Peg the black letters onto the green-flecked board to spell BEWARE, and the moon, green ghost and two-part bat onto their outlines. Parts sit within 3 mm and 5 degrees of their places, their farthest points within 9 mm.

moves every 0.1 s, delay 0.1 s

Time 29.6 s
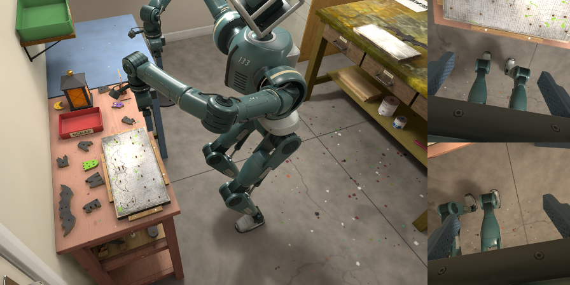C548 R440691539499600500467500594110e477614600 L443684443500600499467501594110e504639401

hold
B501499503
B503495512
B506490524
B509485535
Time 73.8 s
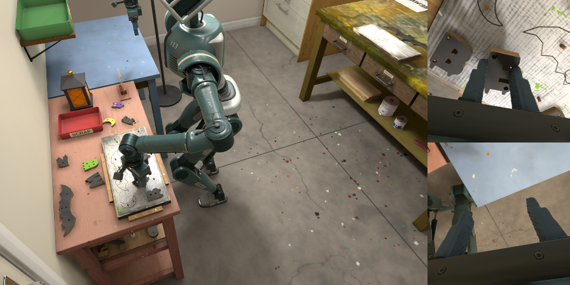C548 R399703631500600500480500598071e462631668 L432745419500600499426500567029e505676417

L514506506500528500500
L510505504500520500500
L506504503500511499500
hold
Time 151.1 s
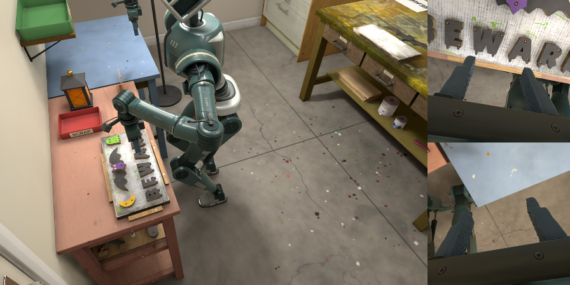C548 R399703631500600500480500598071e462629668 L428719444500600500463500593061e497673415

hold
hold
hold
hold
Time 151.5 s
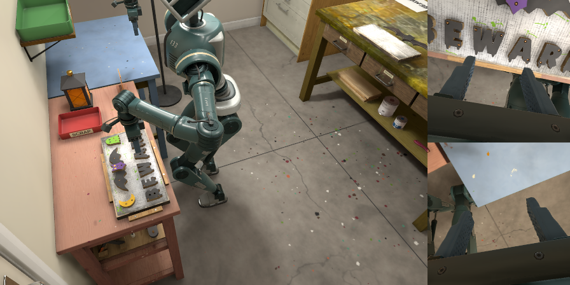C548 R399703631500600500480500598071e462629668 L428719444500600501463500593061e497673415

done
